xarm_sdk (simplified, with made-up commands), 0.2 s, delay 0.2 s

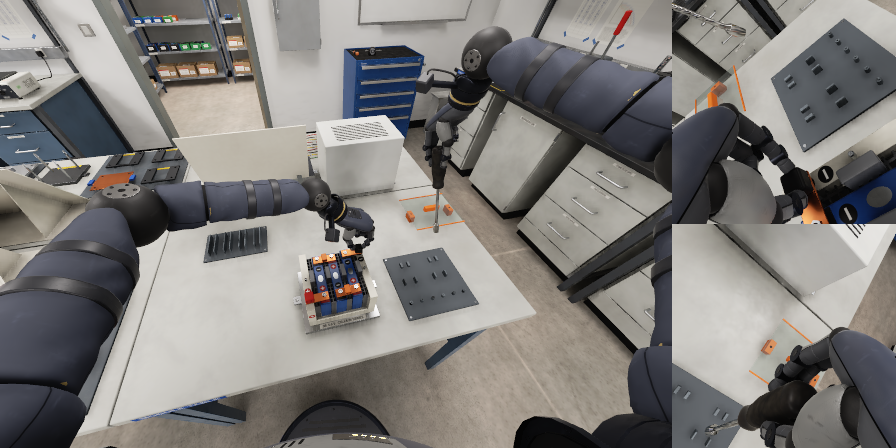R 616 -280 350, -38 -14 -92, 91 14 -40, 23, tips 15 27 124, 24 64 125, 6 65 125, -10 43 56, -22 42 51. L 530 -88 142, 0 -2 -100, -16 99 -2, 7, tips 17 -31 124, 18 -62 125, 6 -45 63, -10 -43 56, -22 -42 51. Base. Camera 128 -5 675, 67 -4 -74, -5 -100 0
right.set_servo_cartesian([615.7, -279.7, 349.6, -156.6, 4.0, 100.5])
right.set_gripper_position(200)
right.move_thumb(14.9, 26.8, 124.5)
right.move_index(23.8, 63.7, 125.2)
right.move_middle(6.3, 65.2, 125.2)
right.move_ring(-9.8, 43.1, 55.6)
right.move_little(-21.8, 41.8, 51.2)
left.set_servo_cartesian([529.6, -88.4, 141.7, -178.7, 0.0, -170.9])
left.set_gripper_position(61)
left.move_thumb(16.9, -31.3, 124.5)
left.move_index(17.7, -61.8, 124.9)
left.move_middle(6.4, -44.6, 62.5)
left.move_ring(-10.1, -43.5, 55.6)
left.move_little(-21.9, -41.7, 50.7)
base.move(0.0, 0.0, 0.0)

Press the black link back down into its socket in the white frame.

right.set_servo_cartesian([616.4, -279.5, 349.7, -156.5, 4.0, 100.5])
right.set_gripper_position(63)
right.move_thumb(15.9, 50.0, 117.3)
right.move_index(22.4, 54.6, 122.3)
right.move_middle(5.5, 54.4, 120.5)
right.move_ring(-9.9, 43.3, 55.4)
right.move_little(-21.1, 40.9, 51.8)
left.set_servo_cartesian([533.5, -89.2, 143.9, -178.4, 0.1, -170.9])
left.set_gripper_position(0)
left.move_thumb(18.5, -61.5, 111.6)
left.move_index(20.6, -34.8, 112.2)
left.move_middle(6.4, -44.7, 62.5)
left.move_ring(-10.3, -43.7, 55.3)
left.move_little(-21.2, -40.9, 51.4)
base.move(0.1, 0.0, 0.0)
